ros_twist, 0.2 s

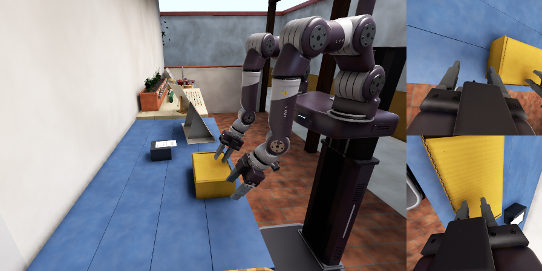R 456 -12 891, 49 1 -87, 87 0 49, 30. L 452 224 907, 50 -21 -84, 0 -97 25, 65. Base. Camera 608 787 1344, -9 -92 -39, -99 10 -1

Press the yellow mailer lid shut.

right_twist: {linear: {x: -0.036, y: -0.020, z: 0.151}, angular: {x: 0.00, y: 0.00, z: 0.00}}
right_gripper: {position: 0.030}
left_twist: {linear: {x: 0.004, y: -0.001, z: 0.003}, angular: {x: -0.01, y: 0.01, z: 0.00}}
left_gripper: {position: 0.025}
cmd_vel: {linear: {x: 0.000, y: 0.000}, angular: {z: 0.00}}
